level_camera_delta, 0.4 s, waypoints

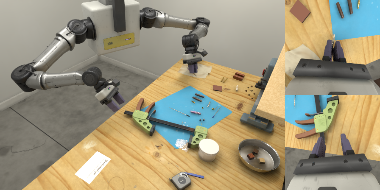R -112 618 737, 63 74 -24, -36 0 -93, 46. L 296 626 1053, 16 89 -43, -94 0 -35, 10. Base. Camera 723, 0 61 80, 100 0 0

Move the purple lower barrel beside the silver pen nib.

R500500500 L559511634500506500490 B500500500
